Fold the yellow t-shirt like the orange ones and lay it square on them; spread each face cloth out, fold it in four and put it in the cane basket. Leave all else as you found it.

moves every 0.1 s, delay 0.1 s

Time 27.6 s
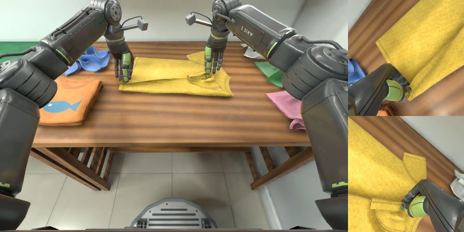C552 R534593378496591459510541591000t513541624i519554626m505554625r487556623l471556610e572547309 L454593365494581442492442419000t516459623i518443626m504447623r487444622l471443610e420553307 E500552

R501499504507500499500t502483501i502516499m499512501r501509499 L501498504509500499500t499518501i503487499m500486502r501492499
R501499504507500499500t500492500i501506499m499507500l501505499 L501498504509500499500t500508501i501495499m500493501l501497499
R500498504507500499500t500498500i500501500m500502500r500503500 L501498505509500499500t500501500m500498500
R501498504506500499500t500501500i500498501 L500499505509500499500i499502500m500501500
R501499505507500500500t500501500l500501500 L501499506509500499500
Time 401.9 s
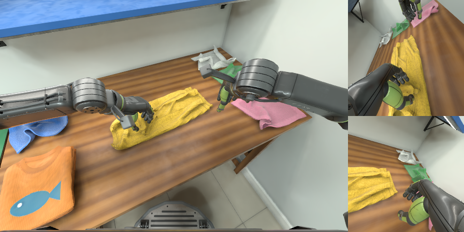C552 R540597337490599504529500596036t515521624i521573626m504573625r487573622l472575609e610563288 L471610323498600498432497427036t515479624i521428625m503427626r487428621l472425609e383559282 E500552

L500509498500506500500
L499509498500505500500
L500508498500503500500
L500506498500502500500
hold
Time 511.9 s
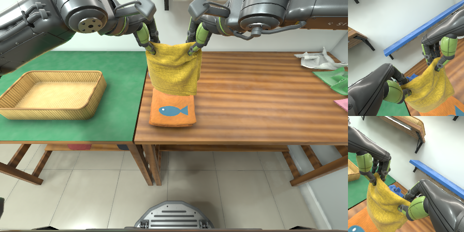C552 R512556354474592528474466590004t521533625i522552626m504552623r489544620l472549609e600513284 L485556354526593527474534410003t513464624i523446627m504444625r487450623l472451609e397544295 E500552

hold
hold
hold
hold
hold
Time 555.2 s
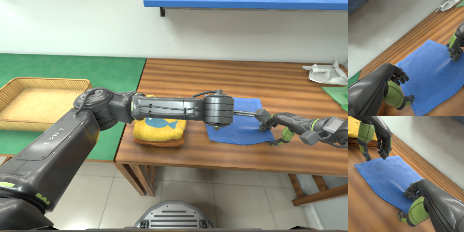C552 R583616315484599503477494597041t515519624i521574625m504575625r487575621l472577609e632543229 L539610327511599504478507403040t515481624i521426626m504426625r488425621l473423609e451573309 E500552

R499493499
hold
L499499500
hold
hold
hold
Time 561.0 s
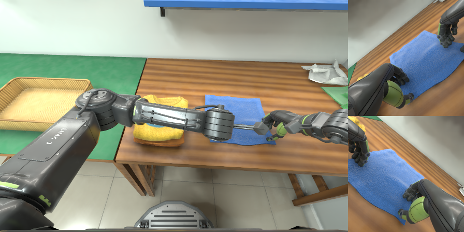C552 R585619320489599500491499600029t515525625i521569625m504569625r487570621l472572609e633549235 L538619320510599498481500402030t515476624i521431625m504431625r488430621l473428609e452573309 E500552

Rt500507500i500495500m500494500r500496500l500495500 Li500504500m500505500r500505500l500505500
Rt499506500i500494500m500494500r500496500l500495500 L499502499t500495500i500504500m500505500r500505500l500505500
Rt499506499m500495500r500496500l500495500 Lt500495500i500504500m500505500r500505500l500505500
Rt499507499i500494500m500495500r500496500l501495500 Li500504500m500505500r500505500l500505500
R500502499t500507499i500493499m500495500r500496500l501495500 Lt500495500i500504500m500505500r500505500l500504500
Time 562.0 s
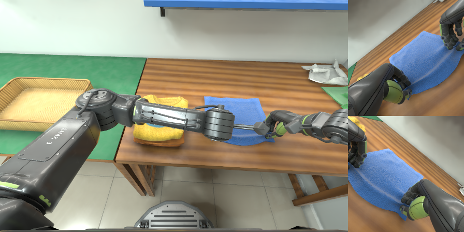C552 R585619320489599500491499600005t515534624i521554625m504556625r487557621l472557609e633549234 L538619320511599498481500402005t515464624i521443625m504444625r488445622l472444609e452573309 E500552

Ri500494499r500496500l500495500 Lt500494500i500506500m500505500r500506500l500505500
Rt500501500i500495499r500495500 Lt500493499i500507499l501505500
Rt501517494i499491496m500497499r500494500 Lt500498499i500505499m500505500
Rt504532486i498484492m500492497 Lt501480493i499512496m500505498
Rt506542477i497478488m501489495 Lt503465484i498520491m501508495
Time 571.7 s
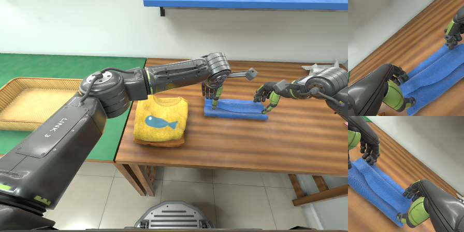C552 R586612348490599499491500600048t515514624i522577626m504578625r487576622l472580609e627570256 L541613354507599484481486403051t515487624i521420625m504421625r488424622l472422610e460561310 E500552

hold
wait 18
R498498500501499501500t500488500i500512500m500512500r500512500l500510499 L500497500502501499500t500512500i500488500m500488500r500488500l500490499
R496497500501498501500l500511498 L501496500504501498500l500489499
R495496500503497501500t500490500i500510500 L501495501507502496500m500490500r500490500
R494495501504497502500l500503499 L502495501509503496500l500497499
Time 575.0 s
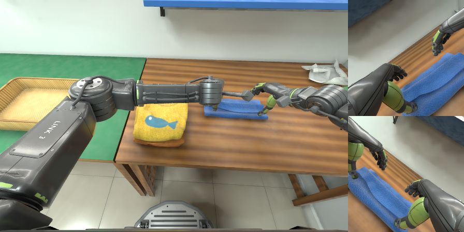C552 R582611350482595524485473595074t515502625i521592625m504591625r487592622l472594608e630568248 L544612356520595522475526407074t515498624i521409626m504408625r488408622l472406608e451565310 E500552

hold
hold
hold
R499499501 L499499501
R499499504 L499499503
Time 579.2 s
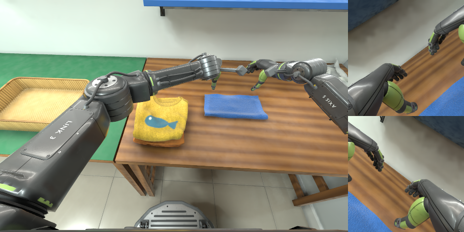C552 R584606380482594528487470595072t515503625i521590625m504590625r487591622l472593608e617577271 L545606382521594526475531408072t515497624i521410626m504409625r488409622l472407608e461563309 E500552

R507492489497515498500t500510500i500488500m500488500r500488500l500489500 L488486488498499501500t500490500i500504500m500502500r500505500l500505500
R507491488497517499500t500510500i500488500m500488500r500488500l500490499 L486486487t500498500i500502500m500502500r500502500l500501499
R507492489497518499500t500509500i500493500m500490500r500489500l500495500 L485487487499499501500t500490499i500506499m500504499
R506494489496518499500t500509500i500495500m500495500r500494500l500495500 L484487487498498501500t502478496i500514498m500509499
R505494490496517499500t500503499i500496500r500497500l500496500 L483487487t500502500i501500500m500501500
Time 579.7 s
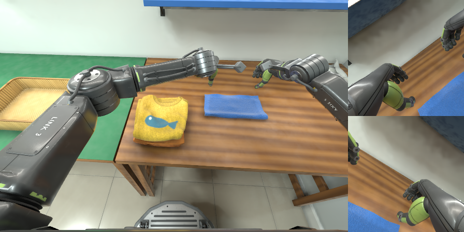C552 R588603375493596527514474596036t515519625i521571625m504570625r487572622l472575609e619576269 L539600376519595525477529407048t515483624i521421625m504420625r488419622l472418609e452560311 E500552

R504495490496517499500t501516496i500488498m500495499 L483488487499499501500i500495501
R503495490497517500500t500506499i500497500m500498500 L482489487498499501500e483491501
R501496490497517500500t501516496i500493498m500495499 L481489487498500501500m500498500e483491501
R500498490496517500500t499494502i500506501m500502501 L480490487499500501500e481493500
R499499491496517500500t499492502 L479491486498500501500
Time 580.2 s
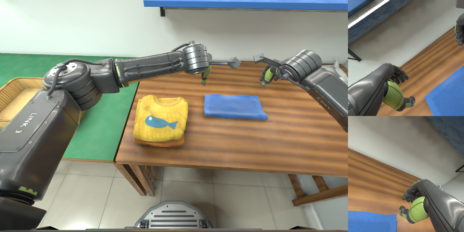C552 R591601369501598521544480588016t516533622i521563625m504566625r487569622l472571609e618576272 L530594370517596522478526406048t515485624i521421626m504421625r488420622l472418609e442556311 E500552

R498499491497517501500i500506501 L478491487
R498500491496518501500 L477491487499500501500
R499501491496518501500e491497514 L477492486499500501500
R498502491497517501500e494492512 L475492486498500501500
R499503491497517501500e494492511 L474492487
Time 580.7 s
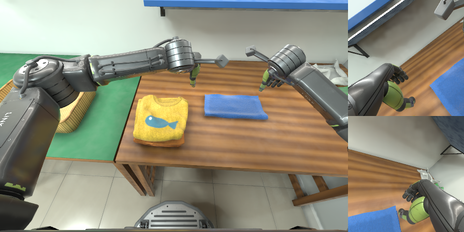C552 R591601365505599513571487569028t515525624i521568625m504568626r487569622l472571609e613577279 L518589363515597521478524405049t515485624i521421626m504420625r488420622l472418609e430554310 E500552

R498504492497517502500e492494512 L472492487499500501500
R497505492497517502500e492493512 L471493487499500501500
R498505492497517502500e493492511 L470493486499500501500
R498506492497517502500e493493510 L469493486499500501500
R498508491498517502500e492496510 L468494486498500501500
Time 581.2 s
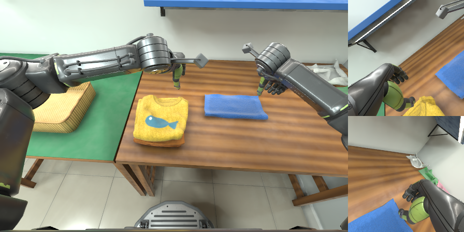C552 R591604360505600506590492543028t515525624i521568625m504568626r487569622l472571609e610573285 L503586356514597519478521405049t515485624i521421626m504420625r488420622l472418609e415552306 E500552

R497508491498518502500e493495509 L467494487
R497509492498518503500e493491510 L466495487499500501500
R497509493498517503500e495486509 L466495486499500501500
R497509493499515502500e496485508 L468495487499500501500
R497508493499513502500e496490506 L472496489499500501500
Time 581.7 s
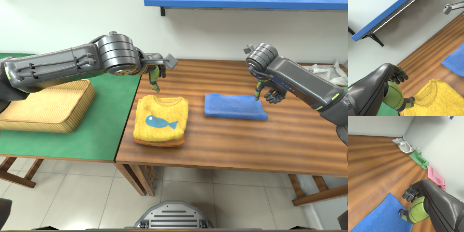C552 R590610356502600501599498512028t515525624i521568625m504568626r487569622l472571609e607568289 L485583349512598517478519404049t515485624i521421626m504420625r488420622l472418609e399550298 E500552

R498506495499510502500e496494505 L478498492
R498504497499507501500e497497503 L485499494
R499502498e498498502 L492499496
R500499499500501500500
R500499499
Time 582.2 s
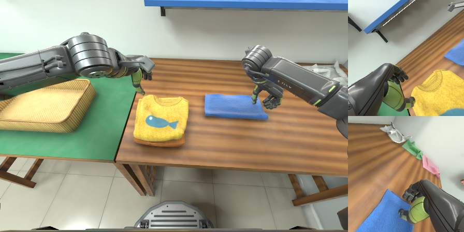C552 R589613354500600500600500495028t515525624i521568625m504568626r487569622l472571609e606565292 L475583345512598516477518404049t515485624i521421626m504420625r488420622l472418609e391550291 E500552

hold
hold
R500502499
R499506499
R499509500
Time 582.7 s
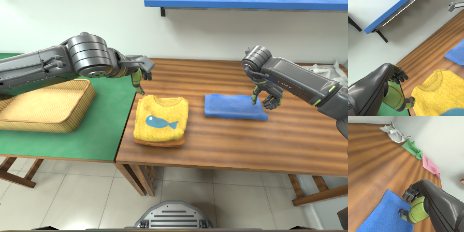C552 R589614354500600500600500495028t515525624i521568625m504568626r487569622l472571609e605565291 L475583345512598516477518404049t515485624i521421626m504420625r488420622l472418609e391550291 E500552

R499509500
R499508499
R499507499
R500506499
R500505499m500501500
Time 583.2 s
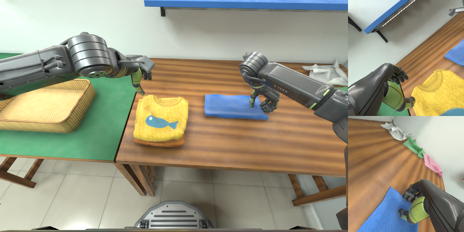C552 R589619354500600500600500495027t515526624i521568625m504568625r487569622l472571609e605567292 L475583345511598516477518404049t515485624i521421626m504420625r488420622l472418609e391550291 E500552

R500504499
R499503499
hold
R500503499
hold
R500502499
hold
Rm500501501
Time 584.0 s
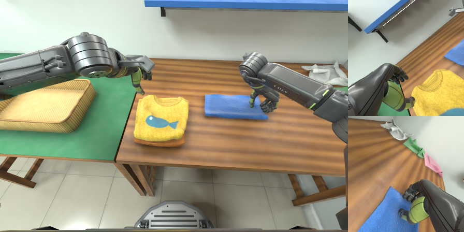C552 R589619354500600500600500495027t515526624i521568626m504568625r487569622l472571609e605567292 L475583345512598516477518404049t515485624i521421626m504420625r488420622l472418609e391550291 E500552

Ri500500501
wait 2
Rt501499501
Rt500504500i500493499m500496500r500494500l500495500
Rt500505500m500495500
Rt500506500i500493500m500495500r500494500l500495500
Rt500506500i500495500m500496500r500494500l500495500
R500502499t500506500i500494500m500496501r500494500l500495500
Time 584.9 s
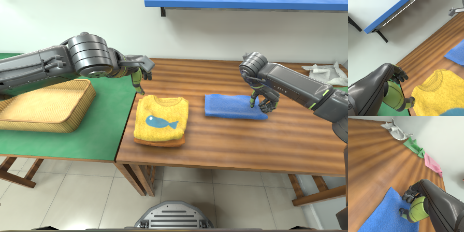C552 R589619354500600500600500495019t514528625i521562626m504563625r487562622l472565609e605567292 L475583345512598516477518404049t515485624i521421626m504420625r488420622l472418609e391550291 E500552

Rt501507499i500492499m500496500r500494500l500495500
Rt501503499i500492499m500495500r500494499l500495500
Ri500492499m500494500r500494499l500495500
Ri500493499r500494500l501495500
Ri500493499m500494500r500495500l501495500
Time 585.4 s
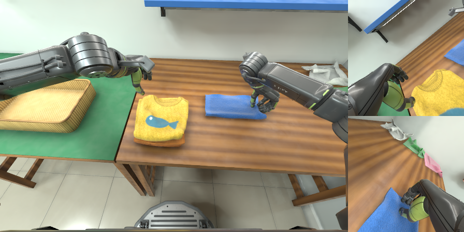C552 R589618354500600500600500495012t514529625i521555626m504557626r487553621l472557609e605567292 L475583345512598516477518404049t515485624i521421626m504420625r488420622l472418609e391550291 E500552

R499502499i500493499m500494500r500495500l500495500
Rm500494499l500495500
Rm500494499l500495500
Rt501511498i499495499m500497499r500499500
Rt503527491i498488495m501494497
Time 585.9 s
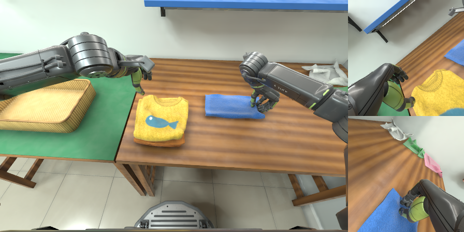C552 R589618354500600500600500495005t515529625i521548625m504550625r487547622l472549609e605567292 L475583345512598516477518404049t515485624i521421626m504420625r488420622l472418609e391550291 E500552

Rt505541482i497480490m501491495
Rt506543478i497477487m501490494
Ri498476487m501490494
Rt506542478i497476487m500489494
hold
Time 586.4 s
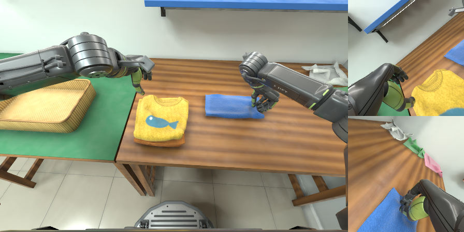C552 R589618354500600500600500495001t515533624i522549625m508549625r487547622l472548609e605567292 L475583345512598516477518404049t515485624i521421626m504420625r488420622l472418609e391550291 E500552

R500503499
hold
hold
R500502499
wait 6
R499498499
R497495499e499495502
R493491499e498490504
R491487499e498486504
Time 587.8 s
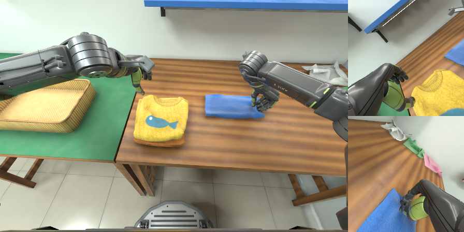C552 R588617354500600500600500495001t515534624i521549625m508549625r487547622l472548609e605566292 L475583345511598516477518404049t515485624i521421626m504420625r488420622l472418609e391550291 E500552

R490485499e497484505
R489485499e496481506
R489486500e494483507
R489486500e493485507
R488487500e494485505
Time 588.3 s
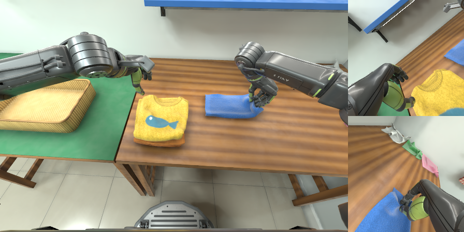C552 R582610354500600500600500495001t515534624i521549625m508549625r487547622l472548609e603557295 L475583345511598516477518404049t515485624i521421626m504420625r488420622l472418609e391550291 E500552

R487487499500500501500e493484506
R487487500e492484506 Le501499500
R487489500e491485506
R486489500500500501500e491484505
R486488500500500503500e492483504
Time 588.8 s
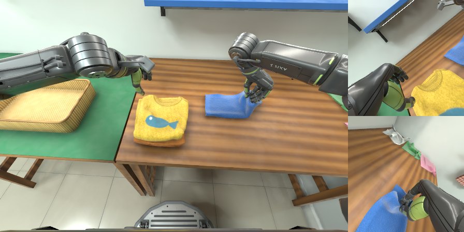C552 R575604355500600500600500495001t515534624i521549625m508549625r487547622l472548609e599549298 L475582345511598516477518404049t515485624i521421626m504420625r488420622l472418609e391549291 E500552

R488490499500500503500e494488503
R490491499500500503500e495493503
R492494500e495492502
R494496500500500501500e495493502
R497497499500500501500
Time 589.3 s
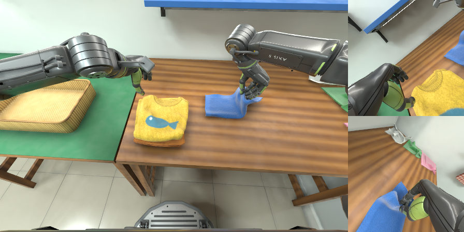C552 R569600355495600500600505495001t515533624i521549625m508549625r487547622l472548609e596542299 L475583345511598516477518404049t515485624i521421626m504420625r488420622l472418609e391549291 E500552

hold
hold
hold
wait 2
R501500499
hold
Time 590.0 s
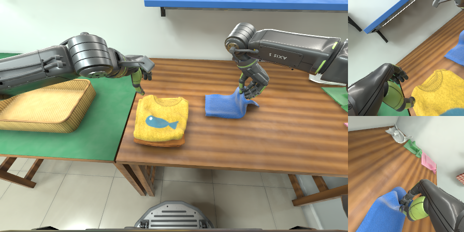C552 R569600355494600500600506495001t515533624i521549625m508549625r487547622l472548609e596542299 L475583345512598516477518404049t515485624i521421626m504420625r488420622l472418609e391549291 E500552

hold
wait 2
R503499499500500499500
R507501499500500498500e501494498
R511503499500500497500e501490497
R513503499501500497500e502491497
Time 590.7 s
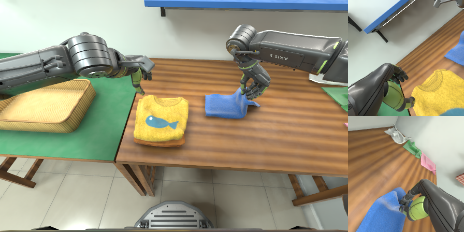C552 R571601355496600500600504495001t515533624i521549625m508549625r487547622l472548609e596541299 L475583345512598516477518404049t515485624i521421626m504420625r488420622l472418609e391549290 E500552

R514504498e503493497
R515505498500499498500e504497497
R514507499e505502497
R514507499500500499500e505502497
R513508498e506505497
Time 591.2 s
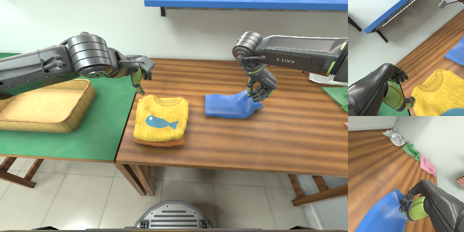C552 R579604355500600500600500495001t515534624i521549625m508549625r487547622l472548609e598538297 L475583345512598516477518404049t515485624i521421626m504420625r488420622l472418609e391549291 E500552

R513509498e506505497
R512510499
R511511499
R510511498
R510511498
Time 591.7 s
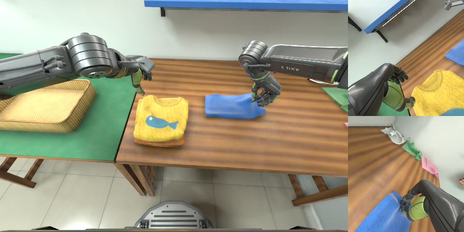C552 R586611354500600500600500495001t515534624i521549625m508549625r487547622l472548609e602541295 L475583345512598516477518404049t515485624i521421626m504420625r488420622l472418609e391550291 E500552

R508511499 L500499499
R506510499
R504507499
R503504499
R501502499
